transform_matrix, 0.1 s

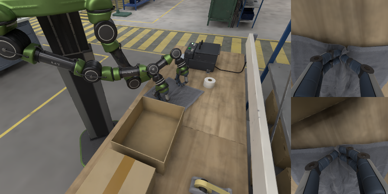R 290 474 872, -4 2 -100, -87 -50 2, 2, tips 0 -12 145, 12 7 147, -12 7 147. L 173 684 872, -1 -1 -100, 87 49 -1, 0, tips 0 12 145, 12 -4 146, -12 -5 146. Camera 975 139 1573, -72 23 -66, 35 94 -5
right matrix: 0.497 -0.867 -0.038 0.290 -0.867 -0.498 0.023 0.474 -0.039 0.021 -0.999 0.872; gripper: 0.002; thumb: 0.000 -0.012 0.145; index: 0.012 0.007 0.147; middle: -0.012 0.007 0.147
left matrix: -0.492 0.871 -0.009 0.173 0.871 0.492 -0.012 0.684 -0.006 -0.013 -1.000 0.872; gripper: 0.000; thumb: 0.000 0.012 0.145; index: 0.012 -0.004 0.146; middle: -0.012 -0.005 0.146

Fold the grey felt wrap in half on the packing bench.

right matrix: 0.502 -0.861 -0.083 0.284 -0.861 -0.506 0.051 0.470 -0.086 0.046 -0.995 0.907; gripper: 0.000; thumb: 0.000 0.002 0.139; index: 0.012 -0.005 0.142; middle: -0.012 -0.004 0.142
left matrix: -0.537 0.844 -0.004 0.166 0.844 0.537 0.021 0.680 0.020 0.009 -1.000 0.907; thumb: 0.000 -0.003 0.138; index: 0.012 0.006 0.141; middle: -0.012 0.007 0.141
